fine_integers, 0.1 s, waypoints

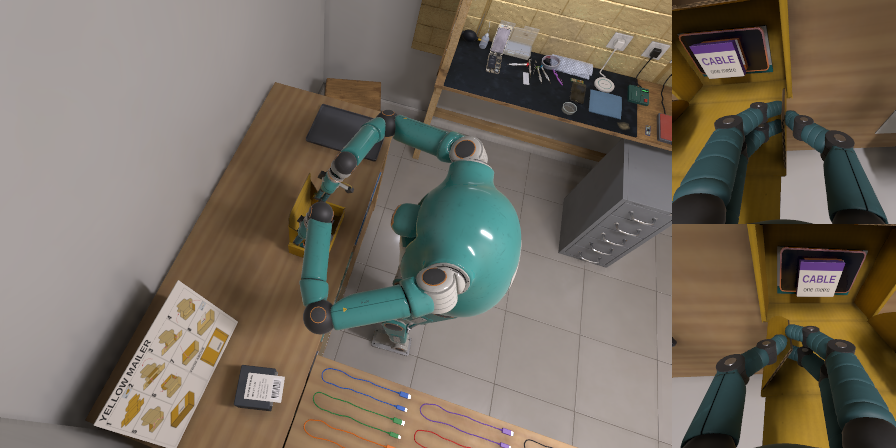R 473 -67 168, 35 4 -94, -5 100 2, 0, tips 0 -5 144, 12 10 147, -12 4 145. L 481 108 163, 33 -5 -94, 17 99 0, 0, tips 0 7 145, 12 -7 146, -12 -5 146. Base. Camera 199 719 1510, 12 -46 -88, -95 -32 4
47270,-6692,16814,-632,27834,426,0,0,-478,14432,1151,951,14688,-1151,375,14492,48087,10841,16343,2381,27874,-356,0,0,726,14479,1152,-730,14616,-1151,-544,14550,0,0,0

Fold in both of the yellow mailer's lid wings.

47280,-6524,16869,-873,27848,336,0,0,2316,12537,1151,-1763,13173,-1151,-1211,13595,48158,10700,16568,2587,27806,-412,0,0,-2191,12542,1151,1604,13394,-1152,1434,13453,-56,40,1
